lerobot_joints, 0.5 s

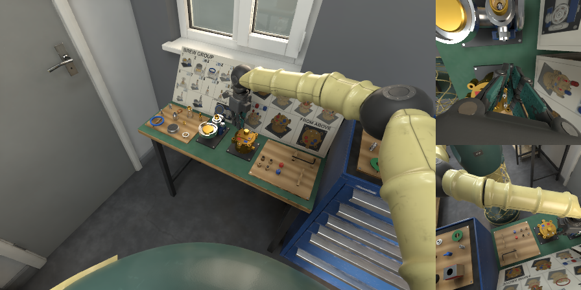R joints 95 -7 69 64 104 73 0, 792 285 838, 0 0 -100, 92 -39 0, 8. Torso joints 626. Camera 120 37 1473, 60 31 -74, 46 -89 0
{"j1.pos": 94.6, "j2.pos": -6.7, "j3.pos": 69.0, "j4.pos": 63.7, "j5.pos": 104.1, "j6.pos": 73.1, "j7.pos": 0.3, "grip.pos": 7, "t1.pos": 625.9}

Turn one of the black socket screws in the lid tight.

{"j1.pos": 96.3, "j2.pos": -6.4, "j3.pos": 65.7, "j4.pos": 63.2, "j5.pos": 107.7, "j6.pos": 71.1, "j7.pos": 52.8, "grip.pos": 16, "t1.pos": 625.7}
